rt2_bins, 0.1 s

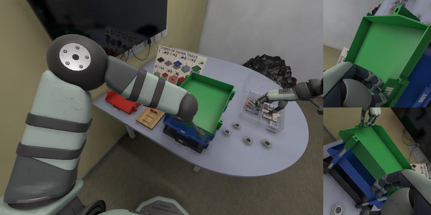R 548 -352 306, 0 -1 -100, 39 92 -1, 31, tips 13 17 104, 20 61 105, 5 61 105, -9 34 55. L 485 -32 251, 14 17 -98, -90 44 -6, 3, tips 11 -33 105, 19 -48 106, 4 -48 106, -9 -36 46. Base. Camera 132 12 707, 65 13 -75, 19 -98 0

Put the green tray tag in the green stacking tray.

0 128 128 128 128 128 128 156 128 128 128 128 128 128 128 128 128 128 128 128 128 128 130 128 128 128 200 129 131 128 128 125 128 128 125 128 128 128 131 128 128 128
